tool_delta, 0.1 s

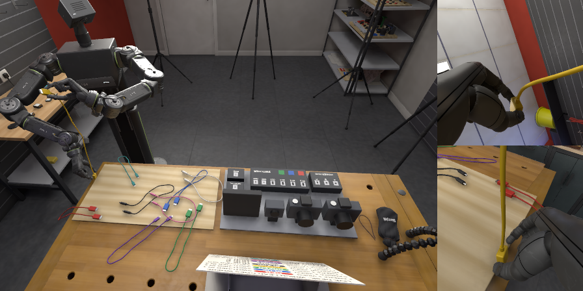R -653 883 773, 47 88 3, 1 3 -100, 19, tips 13 17 105, 13 61 105, 5 36 63, -8 34 56, -17 33 50. L -598 403 732, -74 -21 -64, 34 71 -62, 7, tips 13 -26 104, 13 -53 105, 5 -37 53, -9 -36 47, -18 -35 43. Base. Camera 925, -2 68 74, 100 4 0

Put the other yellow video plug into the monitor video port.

R501499506500500500494t500504500i500495500m500500500r500500499l500500500 L500500500500500500493t502481493i503517494m500500501r500500500l500500500 B500500500
